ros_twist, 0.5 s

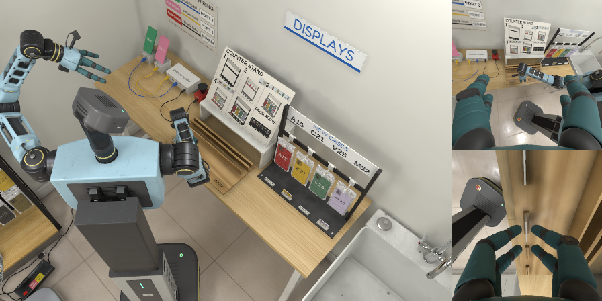R 427 -214 81, -14 -12 -98, 66 -75 0, 14, tips 19 -15 131, 19 15 131, -19 15 131, -19 -16 131. L 383 54 666, 22 -71 -67, -85 -48 23, 112, tips 19 66 131, 19 -66 131, -19 -66 131, -19 66 131. Base. Camera -613 -326 1587, 56 -4 -83, -6 -100 1

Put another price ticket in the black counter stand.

right_twist: {linear: {x: -0.003, y: 0.000, z: -0.047}, angular: {x: 0.00, y: 0.00, z: 0.00}}
right_gripper: {position: 0.014}
right_thumb: {thumb_x: 0.000, thumb_y: 0.000, thumb_z: 0.000}
right_index: {index_x: 0.000, index_y: 0.000, index_z: 0.000}
right_middle: {middle_x: 0.000, middle_y: 0.000, middle_z: 0.000}
right_ring: {ring_x: 0.000, ring_y: 0.000, ring_z: 0.000}
left_twist: {linear: {x: 0.000, y: 0.000, z: 0.000}, angular: {x: 0.00, y: 0.00, z: 0.00}}
left_gripper: {position: 0.112}
left_thumb: {thumb_x: 0.000, thumb_y: 0.000, thumb_z: 0.000}
left_index: {index_x: 0.000, index_y: 0.000, index_z: 0.000}
left_middle: {middle_x: 0.000, middle_y: 0.000, middle_z: 0.000}
left_ring: {ring_x: 0.000, ring_y: 0.000, ring_z: 0.000}
cmd_vel: {linear: {x: 0.000, y: 0.000}, angular: {z: 0.000}}
